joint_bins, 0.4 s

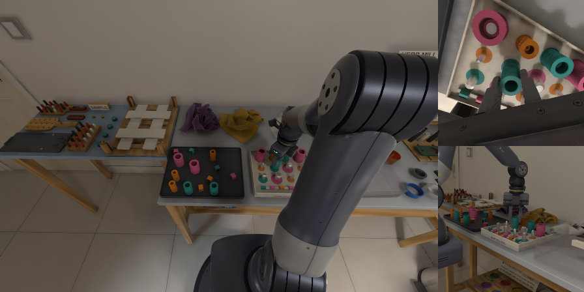R joints 12 28 102 0 50 -55, 435 -82 879, 0 0 -100, 68 -73 0, 30. Torso joints 451. Base. Head 0 50. Camera 18 153 1472, 64 0 -77, 0 -100 0

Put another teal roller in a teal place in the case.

128 134 130 128 121 128 60 128 128 128 128 128 128
